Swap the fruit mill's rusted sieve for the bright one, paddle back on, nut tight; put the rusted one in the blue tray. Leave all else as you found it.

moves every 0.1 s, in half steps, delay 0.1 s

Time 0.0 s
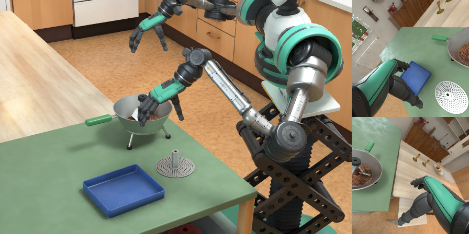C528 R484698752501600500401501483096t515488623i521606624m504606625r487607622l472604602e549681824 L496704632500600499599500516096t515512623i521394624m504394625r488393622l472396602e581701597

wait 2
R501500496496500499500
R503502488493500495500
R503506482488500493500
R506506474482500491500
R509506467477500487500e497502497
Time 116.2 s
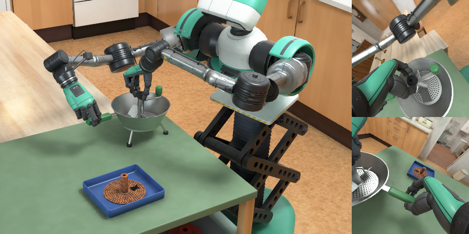C528 R441729672522596516559500419019t514528625i524562626m506562626r490543556l478542551e456705749 L477717699500600499551499414023t515472624i524433625m506435625r490458556l478458551e556684637

L499498502502612501500t501486496i499509498m500507497r500499500e431508571
L499498502500610500500t500493498i499504499m500503499e430476584
L499498504500608500500t499500500i500499500m500499500r500501500
L499498502500546500500t500501500i500499500r500501500
L501498498498456499500t499501500i500498500m500498500e530500458
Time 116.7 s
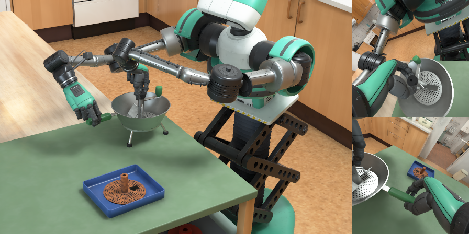C528 R441729672522596516559500419019t514528625i524562626m506562626r490543556l478542551e456705749 L477717701500600501457501410026t515475624i524432625m506435625r490458556l478458551e540683655

L502498494497402501500t500501500i500497500m500497500
L504498495499388502500t500503500i500496500m500496500e578490408
L504500500500388500500t501507500i500493500m500491500r500501502l500502504
L504500500500388500500i500496500r500501506l500501503e570454444
L503500499501392503500m500495500l501502506
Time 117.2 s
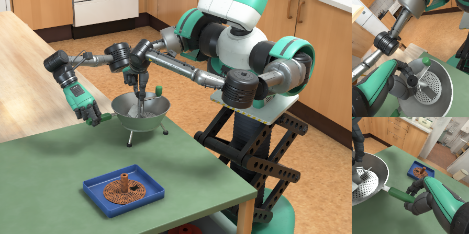C528 R441729672522596516559500419019t514528625i524562626m506562626r490543556l478542551e456705749 L477717700501600499543498410038t515479624i524426625m506427625r490459557l478459553e558678636

L504498500501400503500t500501500r500501503l501500503
L504498501501406503500r500500502l500500503e525418508
L504500501499408502500r500500502l500500502
L504500501500408500500m501500500
L504500501500400500500r500500502e478432556
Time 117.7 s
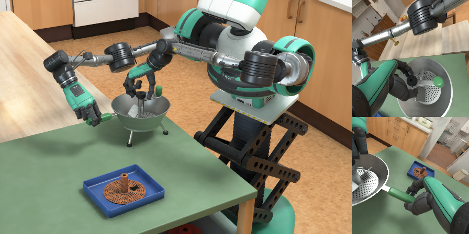C528 R441729673522596516559500419019t514528625i524562626m506562626r490543556l478542551e456705749 L478717700501600500598499479042t515482624i524425625m506425625r490459563l478460558e564658638

L501498503498392499500t500498500i500502500m500502500r500500503l501501502
Rt500521493m501493497 L501498503498390499500t500495500i500505500m500505500e451452586
L499500502498390499500i500505500m500505500e436492580
L499498502496388499500t500495500i500505500m500505500e423548558
L501498503498394499500t500496500i500505500m500505500e426560555
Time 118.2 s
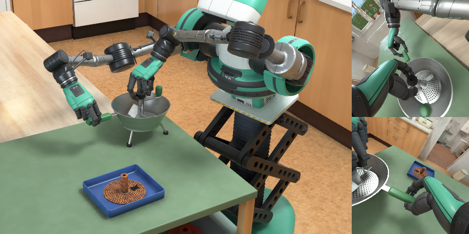C528 R441729672522596516559500419019t514528624i524562626m507562626r490543556l478542551e456705749 L478717700500600501570499571033t515477624i524430625m506429625r491460566l479461560e550653656

L503502503498430499500t500496500i500505500m500505500
Lt500496500i499500500m500505500
L502500501t500495500i500499500m500501500
Lt500495499i499505499m500503499r500500499l500500499
L502500501500504500500t501490497i499509498m500505497r500500497l500500497
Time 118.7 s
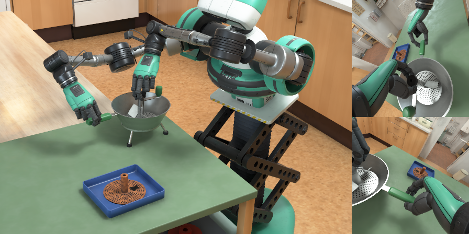C528 R441729672522596516559500419019t514528624i524562626m507562625r490543556l478542551e456705749 L478717700500600500536500593026t515473625i524431626m506433626r491460566l479461560e544657661

L502502501500542500500t501489497i499509498m500506497
L502502501501586498500t501488497i499509498m500507498r499500497l501500497e533524427
L502500501501606498500i499510498r499500497l501499497
L502502501502610501500t501487497m499508498
L502502501502612501500t501485496i499511497m499508497r500500497l500500498
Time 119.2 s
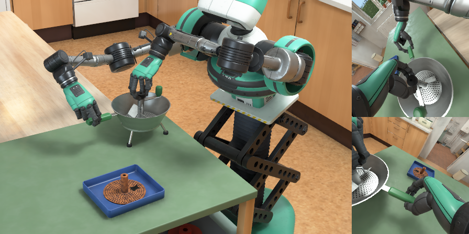C528 R441729672522596516559500419019t514528624i524562626m507562625r490543556l478542551e456705749 L478717700501600499583500555024t515472624i524433626m507434625r490460561l479461555e553663645

L502502501502612501500t501484495i499511497m499509497r500499497l500500498
L502500501502606501500l500500498e542548450
L502500501502600501500r500499497l500499498
L499500502503598499500
L499500502504598500500
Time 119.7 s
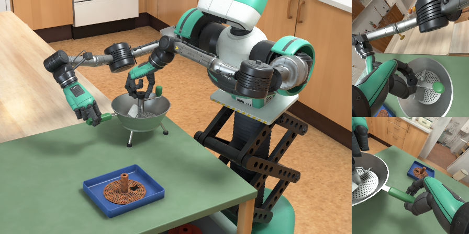C528 R441729672522596516559500419019t514528624i524562626m507562625r490543556l478542551e456705749 L478717699500600498592499461023t515472624i524433626m506435625r490459557l478460552e562676633

L499500502504600500500i498512497r500499499l500499499
L500500500502604501500e458538529
Rt501521493 L499498502500608500500
L499498502500610500500e434514564
L499500502502612501500t501490497i499507498m500505498e430484578
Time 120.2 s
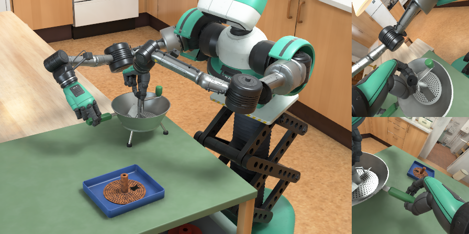C528 R441729672522596516559500419019t515528624i524562626m507562626r490543556l478542551e456705749 L477717700500600499510499400023t515473624i524434626m506436625r490458556l478459551e550686642

L497498501501612503500t500498500i500501500m500501500
L499498502499576502500t500501500i500499500m500499500
L500498500498492499500t499501500i500499500m500498500e504496495
L501498496498420499500t499501500i500498500m500497500e550498428
L504498495498392499500t499501500i500497500m500496500
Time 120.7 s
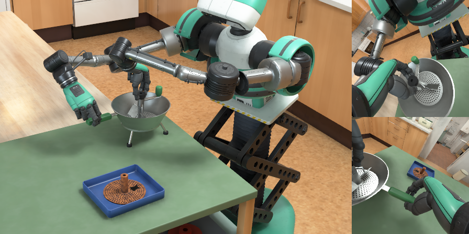C528 R441729672522596516559500419019t515529624i524562626m507563626r490543556l478542551e456705749 L477717700500600500474500403027t515475624i524432626m506434625r490458556l478459551e545683648

L503500497500386500500t500507500i500493500m500492500r500501502l500501501e578482417
L503500499499386502500m500492500r500501504l500501503
L504500500499390502500t501505500l501503504
L504498500501398503500m501498500r500501506l501501505e549426479
L504498500501404503500
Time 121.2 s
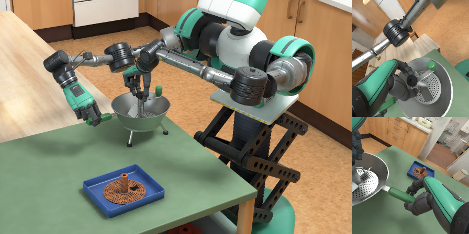C528 R441729672522596516559500419019t515529624i524562626m507562625r490543556l478542551e456705749 L477717699501600499569498428042t515482624i524425626m506425625r490459560l478461555e562671634

L504498501499408502500r500500504l500499503
L503500503499408502500r500500502l500500502
L501500503500404500500r500500502l500500502
L502498501500396500500e470436565
Rt502521493m499493497 L501498503497390501500t500495500i500507499m500505500
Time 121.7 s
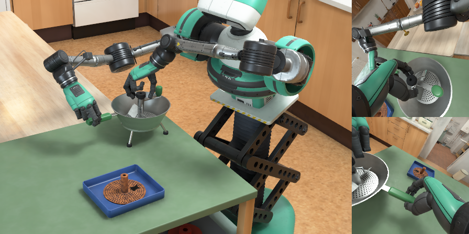C528 R441729672522596516559500419019t515529624i524562626m507562625r490543556l478542551e456705749 L478717700501600501600499509043t515482624i524424626m507425625r490460566l478461559e561652644

L501498503496388500500
L501500503498388499500t500495500i500506500m500505500e429522569
L499498502498390499500t500496500i500505500m500506500e423564553
L501500503498414499500t500496500i500505500m500505500
L503500503498458499500t500496500i500499500m500506500
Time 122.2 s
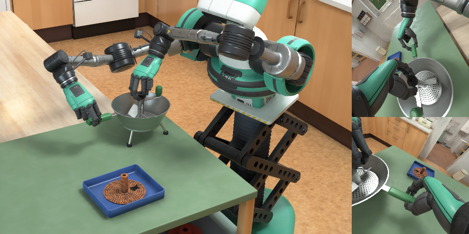C528 R441729672522596516559500419019t515529624i524562626m507562625r490543556l478542551e456706749 L478717700500600501545499589029t515476624i524432626m507432626r490460566l478461559e545657660

Lt500501500m500506500
Lt500497499i499504499m500502499
Lt501491498i499508499m499505498r500500498l501500498
L501502503501526498500t500492499i499506499m499503498r500500497
L501502503501570498500t501491498i499506499m500505498l501500497e524522441
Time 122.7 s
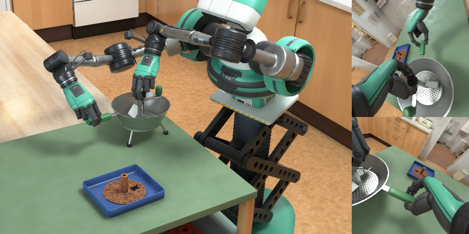C528 R441729672522596516559500419019t515529624i524562626m507563625r490543556l478542551e456705749 L478717700500600500537500593025t515474624i524433626m506435626r490460565l479461558e545657660

L502502501501600498500t501491498i499507498r500500497
L502502501502610501500t501489497i499509497m500506497r500500497l500500498
L502502501502612501500t500488496m500507497r500500497l500500498
L502502501502612501500t500486496i499510497m499508497r500500497l500500498
L501502503502610501500i499511497r500500497l500499498e546546443
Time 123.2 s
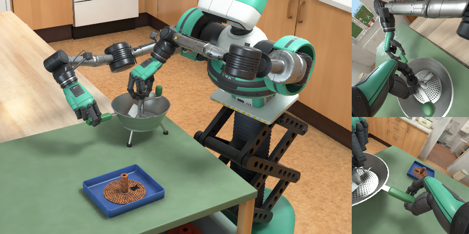C528 R441729672522596516559500419019t515529624i524562626m507563625r490543556l478542551e456705749 L478717699501600499597499525024t515472624i524433625m506435625r490460560l479461555e558666639

L501500503502604501500l500499498
L502500501502600501500m500508497r500499498l500499498
L502500501504598501500
L500500500504598501500
L499500502502602501500t503486496r499499499l500499499e463550522
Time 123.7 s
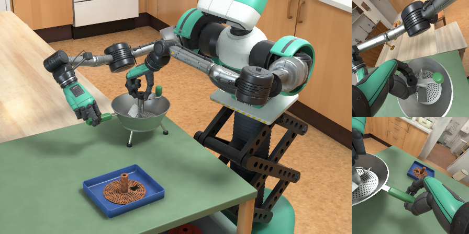C528 R441729672522596516559500419019t515529624i524562626m507563625r490543556l478542551e456705749 L477718699500600499571499430023t514472624i524433625m506435625r491459557l478459552e561681633

L499500502500608500500e448530539
L499498502502610501500
L499498502502612501500t502488497i499508498m500506498r500499499e430502573
L499498502500612500500t500495499i500503499m500502499r500499500e428478590
L499498502500602500500t499500500i500499500m500499500r500501500
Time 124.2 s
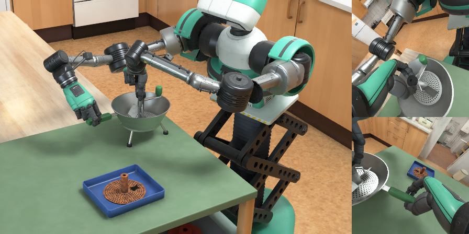C528 R441729672522596516559500419019t515529624i524562626m507563625r490543556l478542551e456705749 L477718700499600500476500403024t515473624i524433625m506435625r490458556l478458551e544684650

L500498500500528500500t499501500i500499500m500498500r500501501e483492526
L501498498498442499500t499502500i500498500m500498500
L504498495498398499500t500501500i500497500m500497500e569498409
L503498497500388500500t500505500i500495500m500494500r500500501l500501501
L503500499499386502500t501507500i500495500m500492500r500500502l500500503e578468428
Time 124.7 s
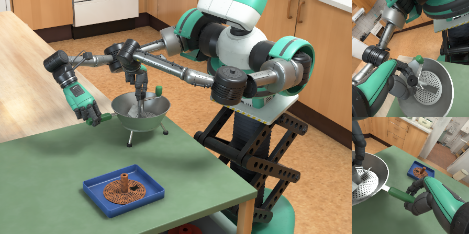C528 R441729672522596516559500419019t515529624i524562626m507563625r490543556l478542551e456705749 L477717700500600499506499400030t514476624i524430625m506432625r490459557l478458551e552682641

L504500500499388502500t500505500r500501506l501502505
L506498500501394503500l500501503
L504498500501402503500r500500503l501502504e540420492
L504498501501406503500r500500502
L504500501500408500500r500500502l501501503
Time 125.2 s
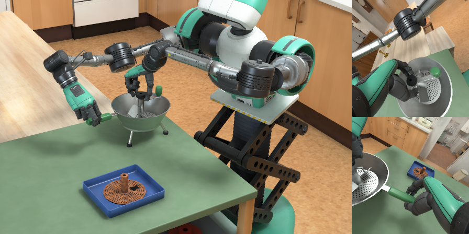C528 R441729672522596516559500419019t515529624i524562626m507563625r490543556l478542551e456705749 L478717699500600499587499450041t515481624i524425625m506425625r490460563l478461557e564664635

L503500503500406500500r500500502e490440537
L501498503497398501500r500500502
L501498503497392501500t500497500i499503500m500503500
L501498503498390499500t500496500i499505500m500505500e448462582
L501500503498390499500t500496500e435500575
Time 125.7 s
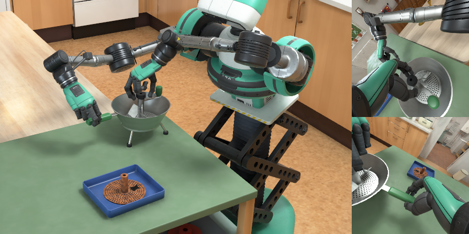C528 R441729672522596516559500419019t515529624i524562626m507563625r490543556l478542551e456705749 L478717700501600500591499541039t515480624i524427625m506426625r490460566l479461559e556650650

L500498504498390499500t500496500i500505500m500505500e422552559
L501500503498400499500i500504500m500505500e429562554
L502500501498440499500t500497500i501500500m500505500
L503500503498480499500t500497500i500499500m500505500
Lt500496500m500505500
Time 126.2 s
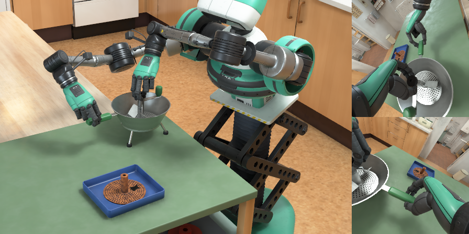C528 R441729672522596516559500419019t515529624i524562626m507563625r490543556l478542551e456705749 L478717700500600500536500593028t515475624i524431625m506434625r490460566l479461559e544659661

Lm501500500
L500500500501510498500t500499500i500501500m500502499
L500502500501550498500t501493498i500504499m500505498r500500499l500499499
L502502501500590500500t501487497i499507499m500508497r500500497l500500498
L503500499502608501500t501484496i499509498m500509497l501500497e556506419
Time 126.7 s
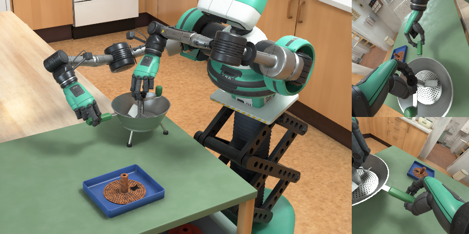C528 R441729672522596516559500419019t515529624i524562626m507563625r490543556l478542551e456705749 L478718700501600500558500582025t515473624i524431625m506435625r490460565l479461559e548659653

L502500501502612501500r500500497l501499497
L500500500502612501500m500510497r500500497l501499497
L500500500502610501500i499509498r500500497e552542435
L501500503502604501500r500500497l500500498
L501500503504598501500
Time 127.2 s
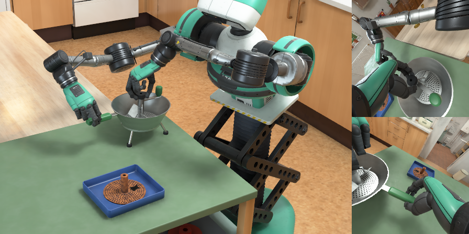C528 R441729672522596516559500419019t515529624i524562626m507563625r490543556l478542551e456705749 L478718699500600498600499492024t516472624i524432625m506435626r490460560l479460554e562668635

L499500502504596500500r500499497l500500498
L499500502503596499500
L499498502503600499500
L499498502502606501500r499499499l500499499
L499498502502610501500
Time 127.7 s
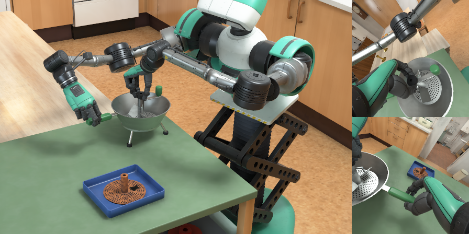C528 R441729672522596516559500419019t515529624i524562626m507563625r490543556l478542551e456705749 L477718699500600499554499416023t515472624i524432625m506435626r490459557l479460552e557685636

L499498502500612500500
L500500504500612500500t500492498i499504499m500505498e431476580
L499500502500612500500t499500500i500501500m499500500r501500500l500501500e434452594
L500498500499562502500t500501500i500499500m500499500
L500498500499472502500i500498500m500498500
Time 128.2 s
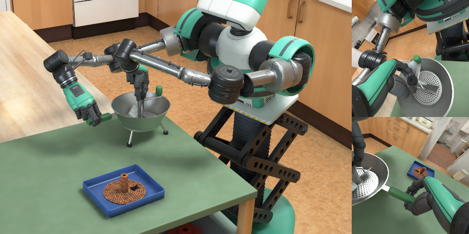C528 R441729673522596516559500419019t515529624i524562626m507563625r490543556l478542551e456705749 L477718700499600500458500409026t516475625i524432626m506435626r491459557l478460552e541682655

L502498494498410499500t500501500i500497500m501497500e558496420
L505498493498390499500t500502500i500497500m500496500
L505500498500388500500t500508500i500493500m500490500r500502502l501500502e578470423
L504500500500390500500t500507500i500495500m500491499r499501506l500500504
L503498499499396502500t500504500i500497500m500495500l500501504
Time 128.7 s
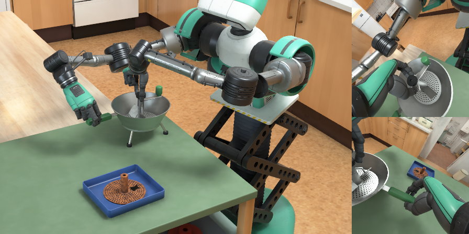C528 R441729672522596516559500419019t515529624i524562626m507563625r490543556l478542551e456705749 L477718699501600499539499408038t515479625i524426626m506427626r491460558l479460553e558676636

L502498501501404503500r500500504e546420488
L504498501501408503500m500501500r500500502l500500502
L504500500499410502500r500500502l501500502
L504500501499412502500r500500502
L504500501500408500500r500500502l501500502e483446547
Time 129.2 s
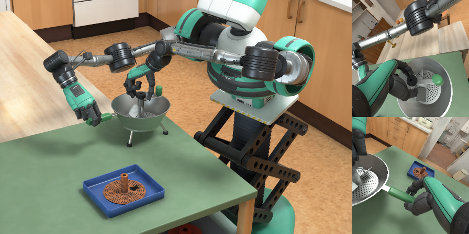C528 R441729672522596516559500419019t515529624i524562626m507563625r490543556l478542551e456705749 L478718699500600499596499472042t515482625i524424626m507424625r490460564l479461557e565654639

L501498503498398499500l500500502
L499498502498390499500t500495500i500506500m500505500r500500501
L501498503498388499500e442486574
L501498503498388499500t500495500i500506500m500505500e428534557
L499500504496390499500t500495500i500506500m500505500e418572549
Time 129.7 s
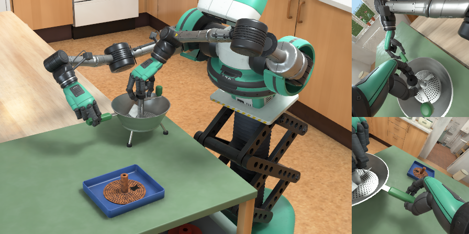C528 R441729672522596516559500419019t515529624i524562626m507563625r490543556l478542551e456705749 L478717700500600501577499564033t515478625i524430626m507429625r490460566l479461559e552650656

L501500503496410499500t500496500i500506500m500505500e435564543
L503500503498454499500t500495500i500504500m500505500
Lt500500499i499501500m500505500
L504502501501498498500t500496499i499505499m500502499
Lt501490498i499508498m499504498r500500498l500500499
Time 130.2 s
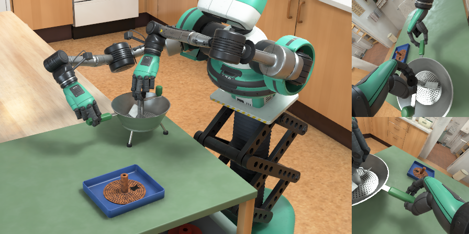C528 R441729672522596516559500419019t515529624i524562626m507563625r490543556l478542551e457705749 L478717700500600500535500594026t515475624i524432626m507434626r490460566l479461559e544658661

L501500503t501483496i499511497m499506497r500500497l501500497
L501500503500522500500t502476492i498515495m499510495
L502502501500566500500t503471489i497519494m500513494r500500497l501499497
L502502501500598500500t503471489m500513495r500500497e540530415
L500500500502610501500t502471489i497520493m500513495l500500498
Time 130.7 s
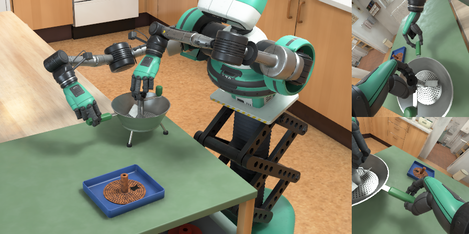C528 R441729672522596516559500419019t515529624i524562626m507563625r490543556l478542551e456705749 L478718700501600499563500578022t517471624i524432626m506436624r490460562l479460556e549660652

Rt503521493m499493498 L499500502502600501500i497521493r500500497l500500498
L499500504502578501500t496471489m500511496l500500498
L498500506502554501500e528514468
L501500503500484500500t492471488m501508496r500499498l500499498
Lt489471488
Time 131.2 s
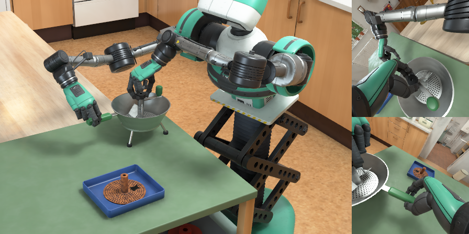C528 R441729672522596516559500420019t515528624i524562626m506562626r490543556l478542551e456705749 L478718699500600500597500522020t524471624i524432626m505440624r490460559l479460553e556665641

hold
Lt492472489m501510496r499499499l500499499
hold
L499500502500502500500t491472489
L499500502500508500500r500499499
